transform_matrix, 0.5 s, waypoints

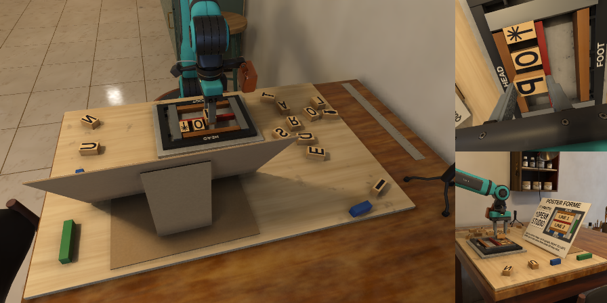R 563 128 88, 0 -1 -100, -95 -31 0, 47. Camera 1215 202 593, -70 -2 -71, -6 100 3
matrix: 0.305 -0.952 -0.002 0.563 -0.952 -0.305 -0.005 0.128 0.005 0.003 -1.000 0.088; gripper: 0.047

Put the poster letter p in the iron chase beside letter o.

matrix: 0.308 -0.951 -0.002 0.563 -0.951 -0.308 -0.004 0.127 0.003 0.003 -1.000 0.086; gripper: 0.032
